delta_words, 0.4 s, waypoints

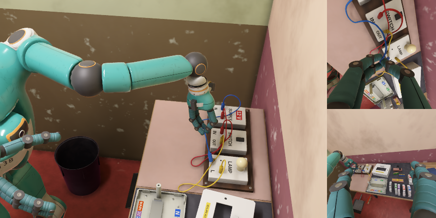R -210 545 421, 93 34 15, 9 18 -98, 126, tips 0 -75 146, 12 74 147, -12 74 147. L 130 855 829, 18 97 -13, 78 -22 -58, 0, tips 0 6 146, 12 -6 147, -12 -3 148. Base. Camera 998, 0 68 73, 100 0 0

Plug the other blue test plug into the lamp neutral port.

R right 0 L left 15 away 1 tipaway 1 cw 1 tipleft 2t500489495i500509496m500510496 B500500500
